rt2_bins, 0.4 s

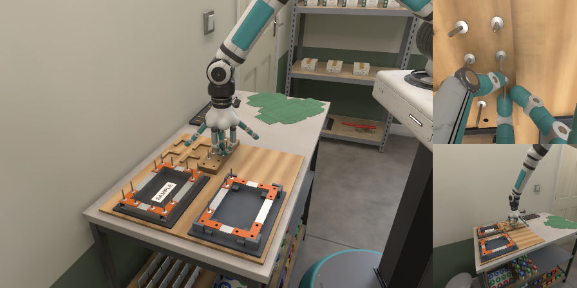R 597 -76 51, 0 0 -100, -14 99 0, 12, tips 0 -14 147, 113 -37 129, 8 11 147, -9 12 147, -109 -35 133. Base. Camera 576 779 560, 4 -87 -50, -100 -3 -3

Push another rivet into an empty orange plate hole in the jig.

0 128 128 128 128 128 128 252 128 132 128 128 128 128 126 124 128 131 125 128 127 128 127 128 128 128
